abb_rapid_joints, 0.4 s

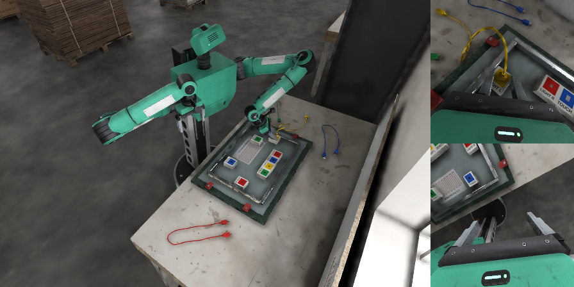R joints 123 66 -80 132 -51 109 -106, 333 -278 299, 0 0 -100, 0 -100 0, 110. L joints 114 20 -127 131 70 -94 157, 471 179 50, 47 50 -73, 73 -68 0, 38. Torso joints 589. Base. Camera 1093 -696 1053, -56 41 -72, 61 79 -3
T_ROB_R: MoveAbsJ [123.3,65.5,-79.9,131.9,-51.1,108.9,-105.6], vmax, fine, tool0;
T_ROB_R: g_MoveTo 110.0;
T_ROB_L: MoveAbsJ [114.0,20.3,-126.8,131.5,70.1,-93.8,156.7], vmax, fine, tool0;
T_ROB_L: g_MoveTo 37.8;
Set_torso [589.1];
Set_base [0.0,0.0,0.0];

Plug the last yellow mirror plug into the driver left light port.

T_ROB_R: MoveAbsJ [123.4,65.4,-79.9,132.0,-51.0,108.8,-105.4], vmax, fine, tool0;
T_ROB_L: MoveAbsJ [118.2,22.1,-121.3,135.6,76.0,-94.9,154.0], vmax, fine, tool0;
Set_base [0.0,0.1,0.0];
